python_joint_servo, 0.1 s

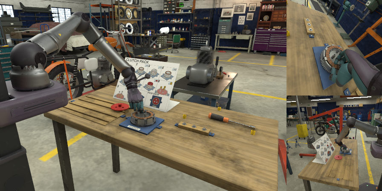R joints -19 69 -34 86 -5 50 135, 512 -155 32, 8 -13 -99, -63 -78 5, 7, tips 18 31 106, 18 62 108, 7 44 67, -10 41 60, -21 41 54. Torso joints 798. Base. Camera -245 -780 489, 73 59 -34, 63 -78 0
arm.servo_j([-0.339, 1.207, -0.588, 1.498, -0.083, 0.881, 2.357])
arm.gripper.move(0.007)
arm.move_thumb(0.018, 0.031, 0.106)
arm.move_index(0.018, 0.062, 0.108)
arm.move_middle(0.007, 0.044, 0.067)
arm.move_ring(-0.010, 0.041, 0.060)
arm.move_little(-0.021, 0.041, 0.054)
torso.move(0.798)
base.move(0.000, 0.000, 0.000)

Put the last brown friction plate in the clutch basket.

arm.move_thumb(0.017, 0.030, 0.106)
arm.move_ring(-0.010, 0.041, 0.059)
